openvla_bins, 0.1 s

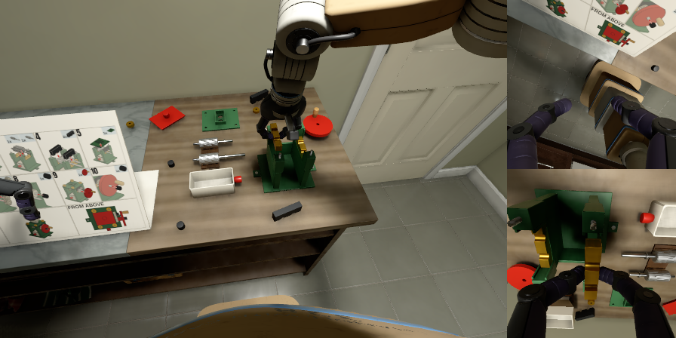R 57 -84 577, -3 38 92, -99 11 -8, 9, tips 0 -13 145, 0 13 146. L -363 81 338, 0 60 80, 82 -46 34, 45, tips 0 31 146, 0 -31 146. Base. Camera 576, 0 -60 -80

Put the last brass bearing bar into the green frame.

128 129 130 129 127 129 0 128 128 128 128 128 128 128 128 128 128 128 128 93 128 128 128 128 128 128 128 128 128
